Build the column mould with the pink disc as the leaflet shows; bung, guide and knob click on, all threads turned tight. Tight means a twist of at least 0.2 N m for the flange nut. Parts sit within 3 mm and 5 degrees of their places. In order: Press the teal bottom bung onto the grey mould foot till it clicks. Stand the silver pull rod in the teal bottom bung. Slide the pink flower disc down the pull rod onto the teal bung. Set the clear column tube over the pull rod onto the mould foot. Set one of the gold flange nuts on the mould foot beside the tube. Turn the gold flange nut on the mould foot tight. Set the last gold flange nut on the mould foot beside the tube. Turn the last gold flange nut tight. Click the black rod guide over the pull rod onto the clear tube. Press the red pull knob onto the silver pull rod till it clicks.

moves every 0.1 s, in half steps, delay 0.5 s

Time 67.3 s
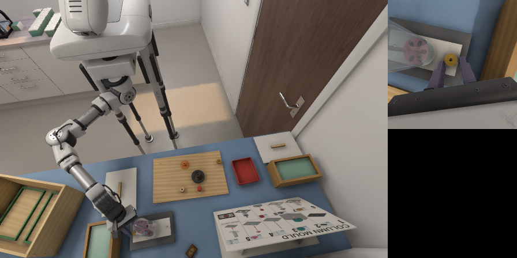C556 R423724267525590464418500443032e345663352

R477500519
R477500496
R494500475
R512500468
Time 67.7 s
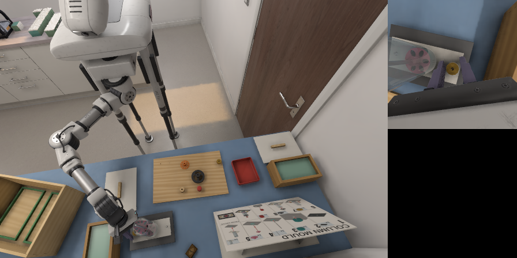C556 R426725263525590465418501443031e349664350

R519500479
R521500501
R506500522
R488498532
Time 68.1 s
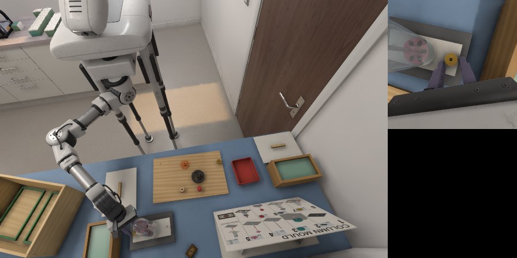C556 R423724267525590464418500443032e345663352

R475498518
R477500496
R494502475
R512502468
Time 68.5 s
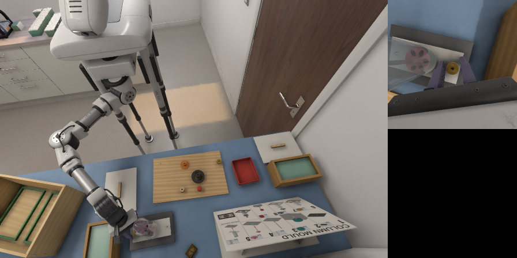C556 R426724263525590465418501443031e349664350

R519500479
R519500500
R505500524
R488500532
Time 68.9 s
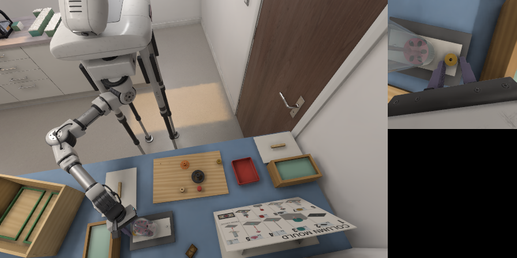C556 R423724267525590464418500443032e345663352

R477500519
R477500496
R492500474
R512500468
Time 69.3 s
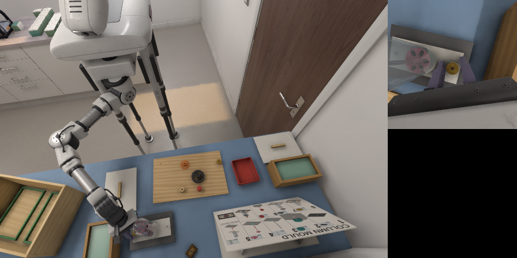C556 R426724263525590465418501443031e349664350

R519500479
R521500501
R506500522
R489498531
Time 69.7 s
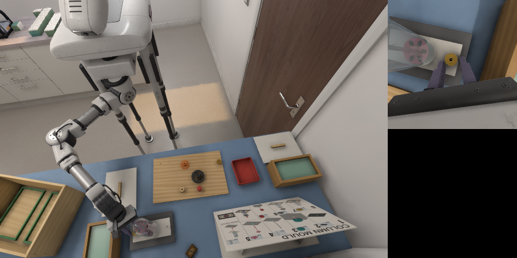C556 R423724267525590464418500443032e345663352

R475498518
R476500497
R494500475
R512502468
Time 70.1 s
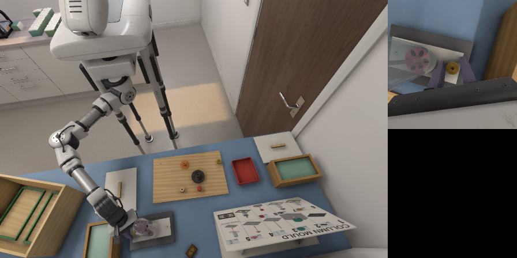C556 R426724263525590465418501443031e349664350

R520500477
R519500500
R505500524
R488500532
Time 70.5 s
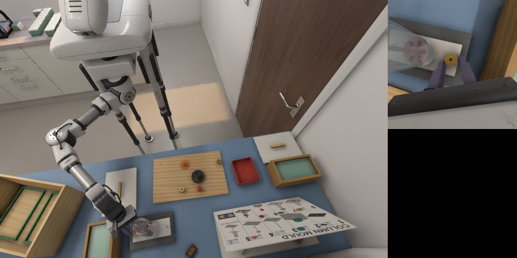C556 R423724267525590464418500443032e345663353

R482500522
R487500506
R490500497
hold
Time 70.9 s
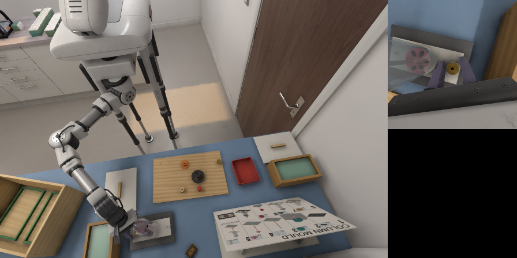C556 R426724263525590465418501443031e349664350

hold
hold
R498500496
R493500491
